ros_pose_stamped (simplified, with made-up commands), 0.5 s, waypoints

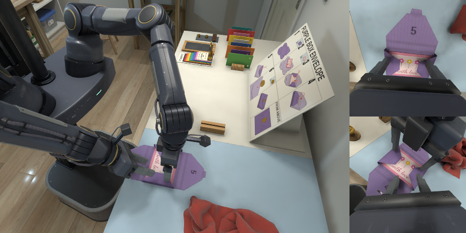R 501 -127 39, 56 39 -73, 77 -58 28, 48. L 558 -74 26, -7 0 -100, 25 -97 -1, 100. Base. Camera 715 -389 650, -28 60 -75, 90 43 1
right_pose: {position: {x: 0.5008, y: -0.1267, z: 0.0393}, orientation: {x: -0.811, y: -0.458, z: -0.363, w: 0.034}}
right_gripper: {position: 0.0480}
left_pose: {position: {x: 0.5579, y: -0.0742, z: 0.0257}, orientation: {x: -0.992, y: -0.125, z: 0.033, w: 0.002}}
left_gripper: {position: 0.1003}
base: {forward: 0.0000, left: 0.0000, turn_left: 0.000}

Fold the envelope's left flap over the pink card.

right_pose: {position: {x: 0.4892, y: -0.1340, z: 0.0472}, orientation: {x: -0.814, y: -0.453, z: -0.362, w: 0.032}}
right_gripper: {position: 0.0080}
left_pose: {position: {x: 0.5581, y: -0.0739, z: 0.0205}, orientation: {x: -0.992, y: -0.125, z: 0.034, w: -0.006}}
